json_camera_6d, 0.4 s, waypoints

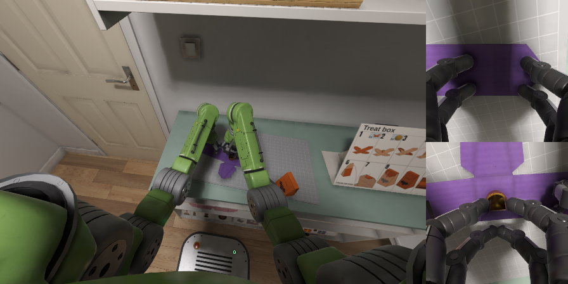R 98 46 767, 0 59 81, -89 -36 27, 17, tips 18 -15 146, 18 18 146, -18 6 147, -18 -6 147. L -21 32 835, 0 58 81, -90 -36 26, 50, tips 18 33 147, 18 -34 147, -18 -33 147, -18 33 147. Base. Camera 1515, 0 -59 -81
{"right": {"position": [0.098, 0.046, 0.767], "rotation": [-0.448, 0.721, -0.529, -0.894, -0.359, 0.267], "gripper": 0.017, "thumb": [0.018, -0.015, 0.146], "index": [0.018, 0.018, 0.146], "middle": [-0.018, 0.006, 0.147], "ring": [-0.018, -0.006, 0.147]}, "left": {"position": [-0.021, 0.032, 0.835], "rotation": [-0.443, 0.730, -0.521, -0.896, -0.358, 0.261], "gripper": 0.050, "thumb": [0.018, 0.033, 0.147], "index": [0.018, -0.034, 0.147], "middle": [-0.018, -0.033, 0.147], "ring": [-0.018, 0.033, 0.147]}, "base": [0.000, 0.000, 0.000]}

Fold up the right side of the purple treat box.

{"right": {"position": [0.103, 0.028, 0.768], "rotation": [-0.448, 0.725, -0.523, -0.894, -0.361, 0.265], "gripper": 0.021, "thumb": [0.018, -0.018, 0.146], "index": [0.018, 0.020, 0.146], "middle": [-0.018, 0.008, 0.146], "ring": [-0.018, -0.009, 0.147]}, "left": {"position": [-0.021, 0.036, 0.838], "rotation": [-0.440, 0.727, -0.527, -0.898, -0.354, 0.261], "gripper": 0.052, "thumb": [0.018, 0.033, 0.147], "index": [0.018, -0.036, 0.148], "middle": [-0.018, -0.033, 0.147], "ring": [-0.018, 0.033, 0.147]}, "base": [0.000, 0.001, 0.000]}
